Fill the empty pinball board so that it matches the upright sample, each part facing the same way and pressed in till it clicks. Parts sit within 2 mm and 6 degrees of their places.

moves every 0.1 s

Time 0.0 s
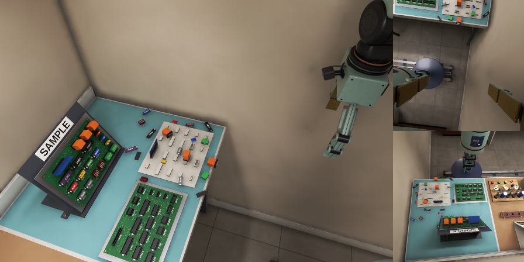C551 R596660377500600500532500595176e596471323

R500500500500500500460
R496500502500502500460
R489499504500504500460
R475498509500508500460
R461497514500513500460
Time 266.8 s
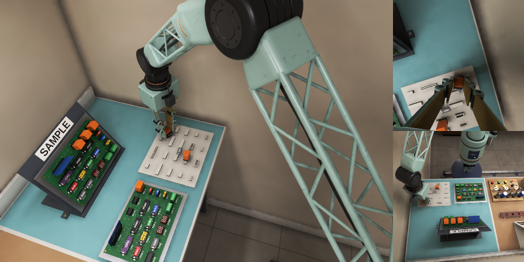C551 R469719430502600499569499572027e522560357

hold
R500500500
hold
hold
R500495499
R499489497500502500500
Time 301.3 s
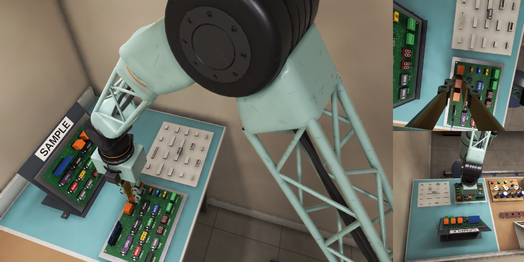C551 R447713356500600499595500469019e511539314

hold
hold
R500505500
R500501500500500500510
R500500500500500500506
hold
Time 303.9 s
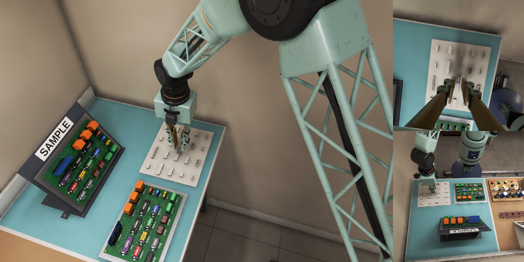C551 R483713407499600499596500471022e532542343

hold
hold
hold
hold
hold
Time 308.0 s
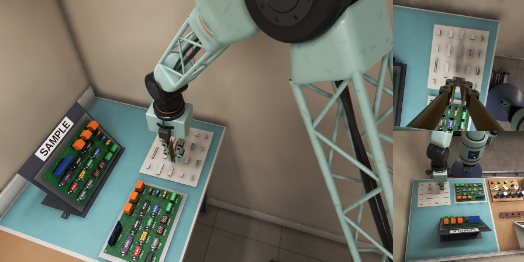C551 R479708387500600502595501470013e532534330

R489500437
R488500437
R488500437
R489500437497501500500
R489501437
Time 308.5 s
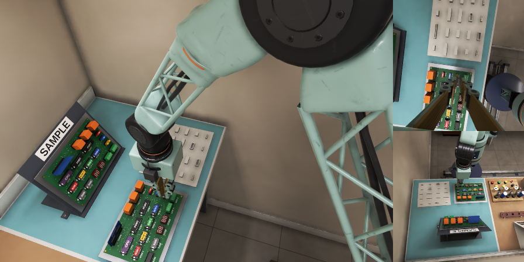C551 R472708353500600502595501469013e528528311

R488500436
R488500436
R488503437
R488506439
R490513447
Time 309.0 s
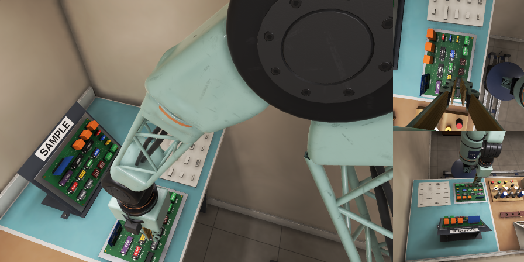C551 R465709319500600503595501469013e523524293

R493519457
R495518474
R498512487
R499507496
R499503499499501500500
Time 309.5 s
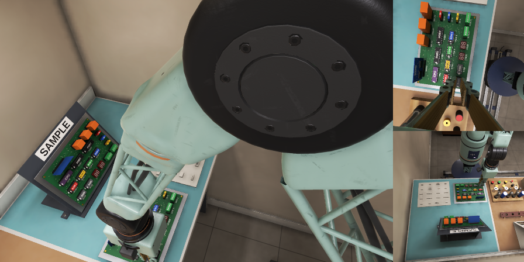C551 R463716309500600500595500469013e515527289

hold
hold
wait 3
R500501500
R499502500
R499503500
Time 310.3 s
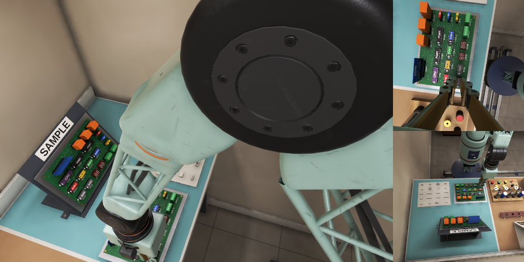C551 R463716309500600500595500469013e515528289

R500503500
R500502500
R500502500
R500503500
R500504500
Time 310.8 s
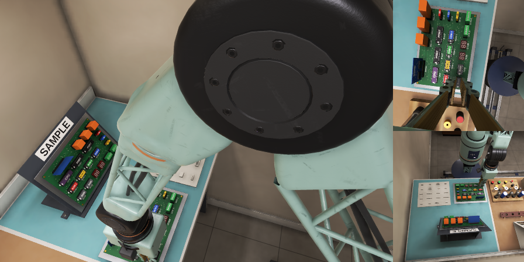C551 R463718309500600500595500469013e514528289

R500505500
R500507500
R500508500
R500510500
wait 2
R500512500
R500513500
hold
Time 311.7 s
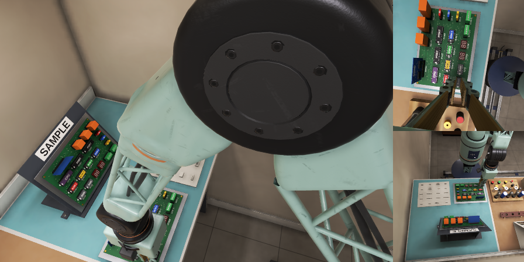C551 R463718309500600500595500469013e514528289

hold
R500506501
R500501501500500500510
R501500500500500500506
hold
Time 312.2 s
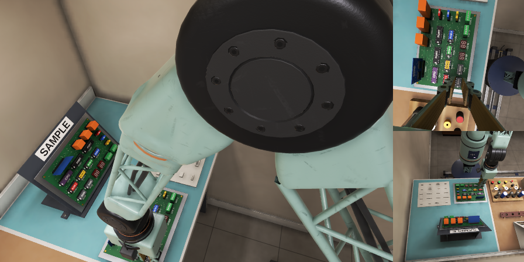C551 R463718309500600500595500469023e514528290

hold
hold
hold
R499499500
R499494501
R500487502
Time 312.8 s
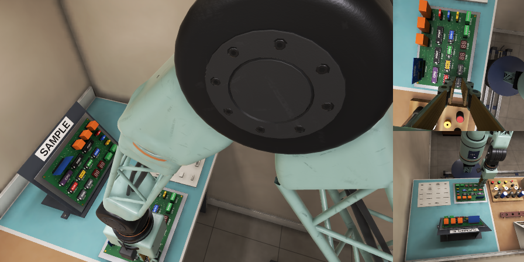C551 R463717309500600500595500469019e515528289

R499474506
R498463510500500500540
R497455516500500500540
R495452521500500499540
R495453522500500499540
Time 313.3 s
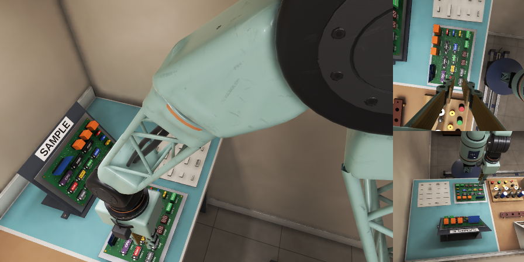C551 R462696316499600500595501469032e529519287

R495458520500500499540
R497470515500500499540
R497482510500500500540
R499493505501500500535
hold
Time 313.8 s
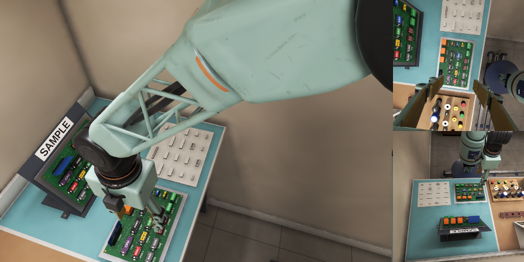C551 R460682323499600500595501469104e537516286

hold
R500500500
hold
hold
R495505501500500500460
R487511501500500500460
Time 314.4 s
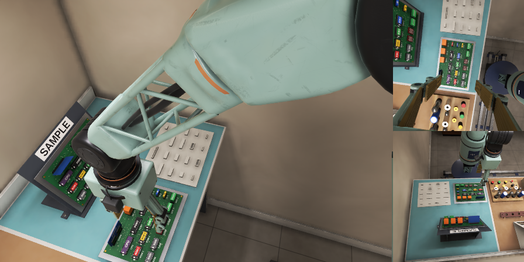C551 R459683323499600501595501469110e536516286

R475521502499500500460
R466529502500500500460
R459536503500500500460
R460539502500500501460
R469539503500500501460
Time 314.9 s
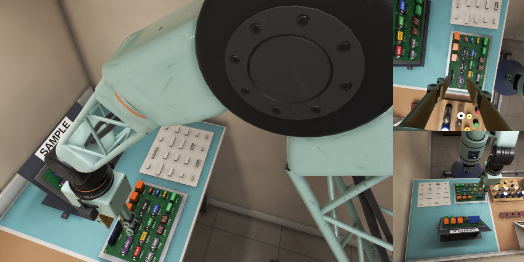C551 R442699325501600500595498469051e515528293

R480535502501500502461
R490524501
R497513499
R501505499
R501502500
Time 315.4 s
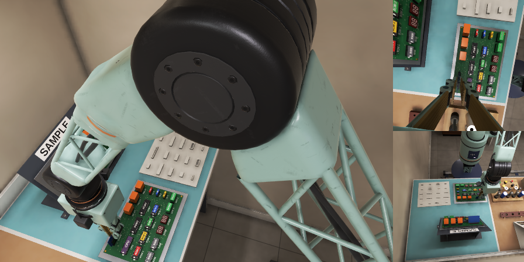C551 R436710325500600500595500469012e506535296

hold
hold
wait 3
R500500500500500500488
hold
hold
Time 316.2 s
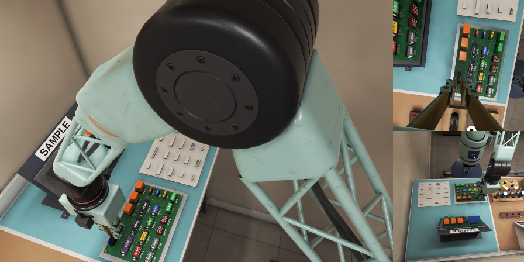C551 R436710325500600500595500469011e506535296

hold
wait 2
R500501500
R500503500
R500505500
R500507500
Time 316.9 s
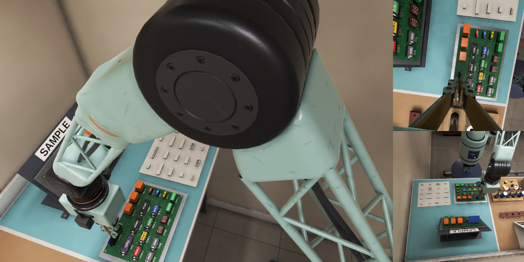C551 R436711325500600500595500469000e506535296

R500509500
R500511500
hold
R500511499
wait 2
R500510499
R500508499
R500506499
R500504499
R500502499
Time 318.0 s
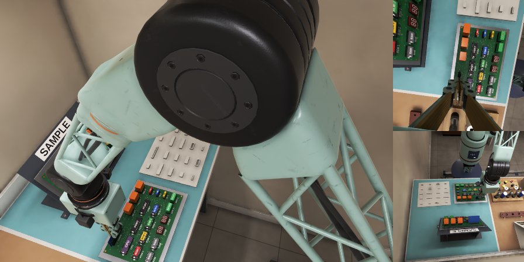C551 R436711325499600499595500469000e506535296

R500500499
R500499499
R500497499
hold
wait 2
R500499500
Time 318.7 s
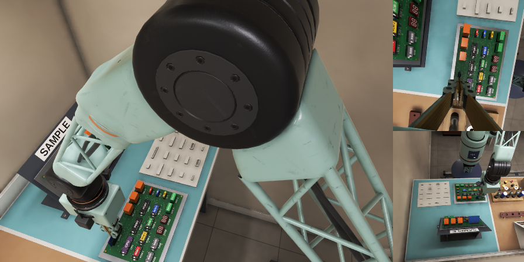C551 R436711325500600500595500469000e506535296

R500500500500500500510
R500500500500500500506
hold
hold
R500500500
R500496500
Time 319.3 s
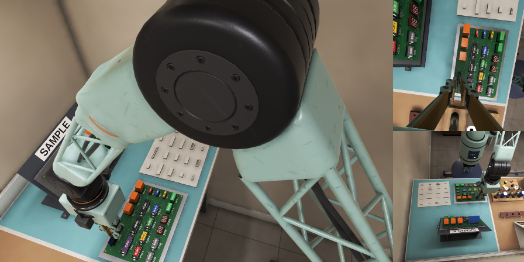C551 R436710325500600500595500469012e506535296

R500490500
R502481501
R505474503500500500540
R511467506499500500540
R516464509499500500540
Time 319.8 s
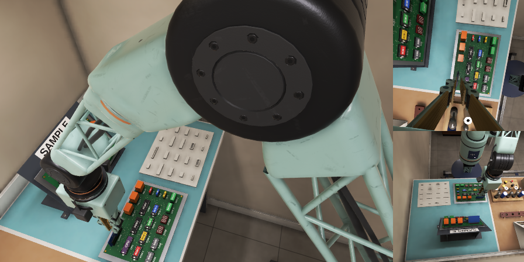C551 R438699326499600500595501469014e514529294

R519462510500500499540
R518463510500500499540
R512473508500500499540
R508484505500500499540
R503494502500500498540
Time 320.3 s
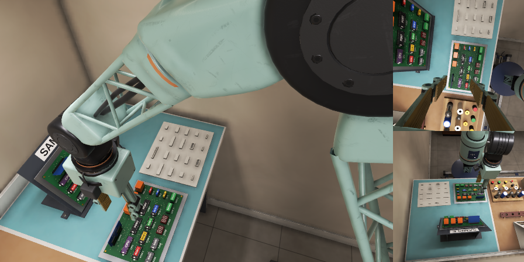C551 R446683331499600500595501469084e528521291

R502498500500500498526
R499501500
hold
hold
hold
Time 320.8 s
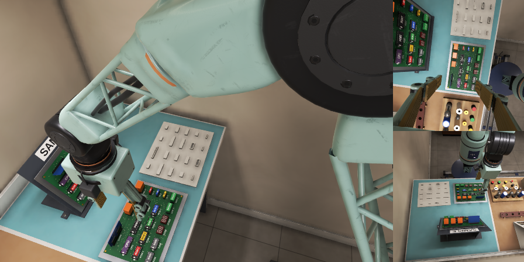C551 R447682331500600500595500469110e528521291

R497508500500500500460
R493518499501500500460
R486534499501500500460
R483544499502500500500
R483550500502500501460
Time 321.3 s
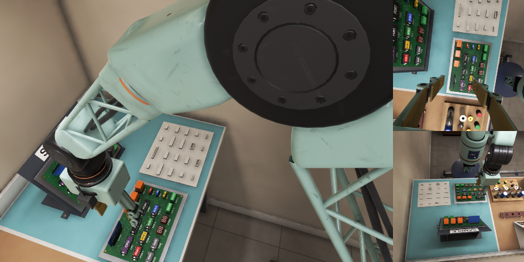C551 R441696331501600501595499469085e517528294

R488544498501500501460
R493530499501500502460
R497518500501500502460
R501505500500500502470
R500502500500500501500
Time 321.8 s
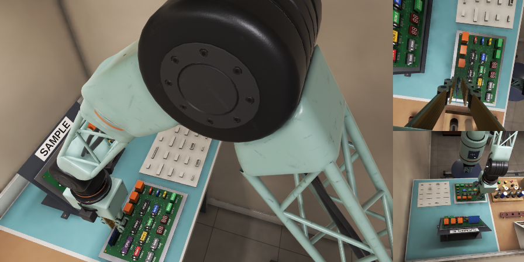C551 R438710330500600502595500469013e507535298

hold
hold
hold
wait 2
R500500500500500500488
hold
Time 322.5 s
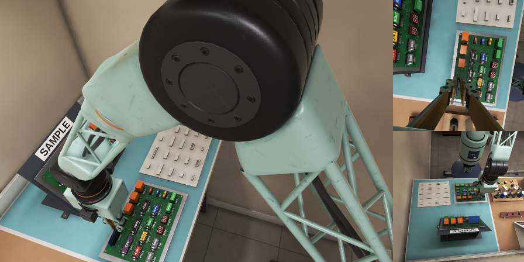C551 R438710330500600502595501469012e507535297

hold
hold
hold
hold
R500501500
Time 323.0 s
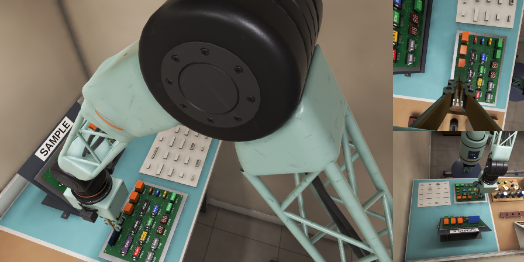C551 R438710330500600502595501469000e507535297

R500502501
R500504501499500500500
R500505501
R500507500
R500508500502500500500
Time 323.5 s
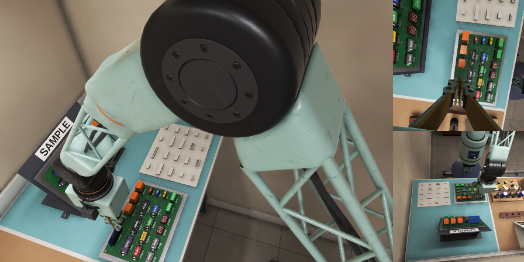C551 R438711331500600500595501469000e507535299

R500509500
R500511500500500499500
R500512500499500499500
hold
hold
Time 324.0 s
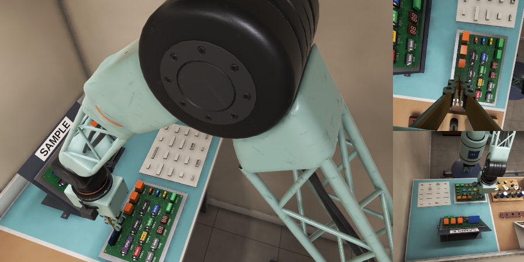C551 R438711331500600500595500469000e506536299

R500506500
R500501500500500500510
R500500500500500500506
hold
hold
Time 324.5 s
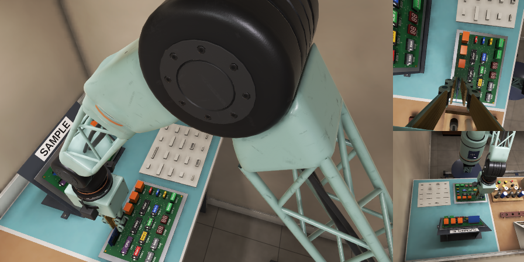C551 R438711331500600500595500469012e507536299

R500499500
R500495500
R501490500
R502481500
R504474501500500500540
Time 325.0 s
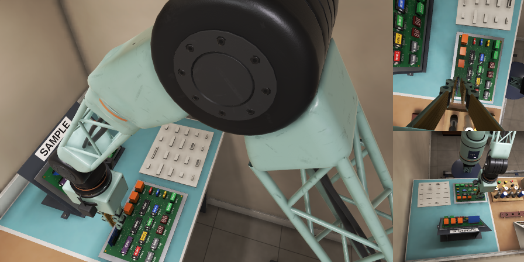C551 R438705331500600500595500469012e510533298

R510467503500500500540
R514463505499500500540
R517461506499500500540
R516464506500500499540
R512473504500500499540
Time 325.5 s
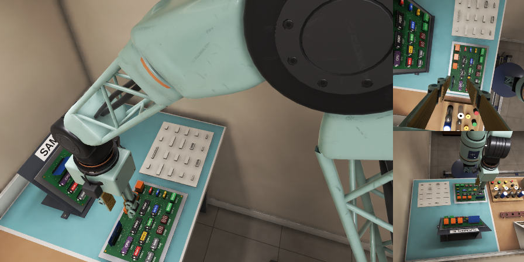C551 R446685333499600500595501469062e525523293

R507484502500500499540
R504493501500500499540
R501499500500500499526
hold
hold
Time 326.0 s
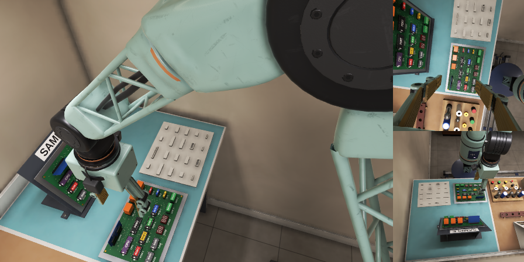C551 R448682334499600500595501469110e528521292

hold
hold
hold
hold
hold
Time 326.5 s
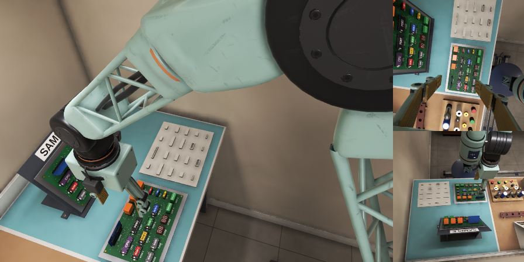C551 R447682334500600500595500469110e528521292

hold
hold
hold
hold
hold
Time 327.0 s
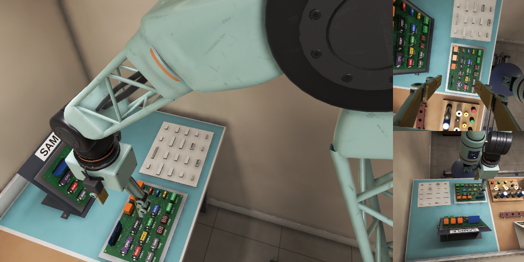C551 R447682334500600500595500469110e528521292

done
